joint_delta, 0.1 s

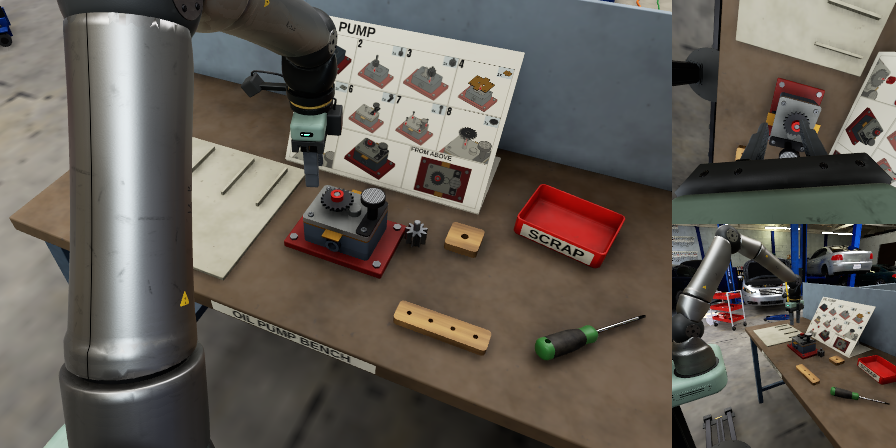R joints -26 32 -18 95 12 55 74, 566 119 177, 0 0 -100, 94 34 0, 44. Torso joints 586. Camera -47 -217 741, 64 31 -70, 43 -90 -1

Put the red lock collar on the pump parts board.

R507534476472527497582500
